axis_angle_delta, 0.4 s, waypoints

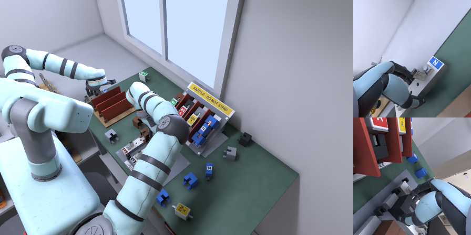R 435 28 58, -15 0 -99, -1 -100 0, 36, tips 12 14 105, 18 63 106, 3 63 106. L 386 464 19, -15 0 -99, 0 -100 0, 36, tips 12 -15 104, 18 -63 105, 4 -63 105. Base. Camera 144 -422 803, 44 49 -76, 74 -67 0

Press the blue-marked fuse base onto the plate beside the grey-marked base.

right position: -0.2 -0.4 1.6; rotation: 0.02 0.09 -1.00 3.0; gripper: 4.6; thumb: 0.0 -0.5 0.0; index: 0.0 0.6 0.0; middle: 0.0 0.5 0.0
left position: -0.1 0.0 -0.2; gripper: 2.5; thumb: 0.0 -0.3 0.0; index: 0.0 0.6 0.0; middle: 0.0 0.7 0.0
base: 0.0 0.0 0.0
